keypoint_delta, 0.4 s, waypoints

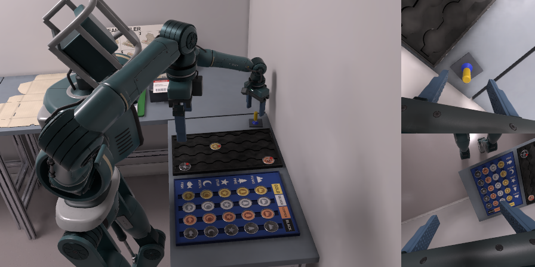R -56 541 760, 0 100 0, 8 0 100, 110. L 204 980 1447, 0 100 0, -58 0 81, 70. Base. Camera 1059, -2 61 79, 100 4 0

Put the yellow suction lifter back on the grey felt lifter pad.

R500500500 L455436504478500532524501468
